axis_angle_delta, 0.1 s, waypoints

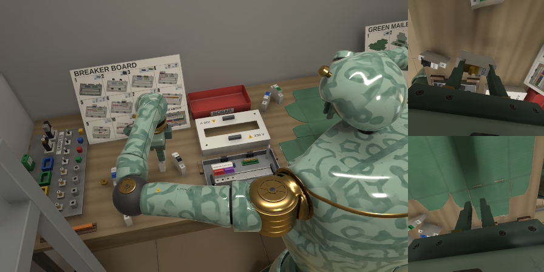R 361 -251 953, 0 0 -100, -95 32 0, 18. L 521 338 940, 1 -1 -100, 90 -43 1, 44. Base. Camera -158 508 1761, 60 -30 -74, -49 -87 -5

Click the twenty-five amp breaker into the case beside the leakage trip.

right position: 0.0 0.0 0.0; rotation: 0.76 -0.63 0.11 0.7
left position: -3.8 -5.8 2.5; rotation: 0.38 0.52 -0.76 0.9; gripper: 3.4
base: 0.0 0.0 0.0
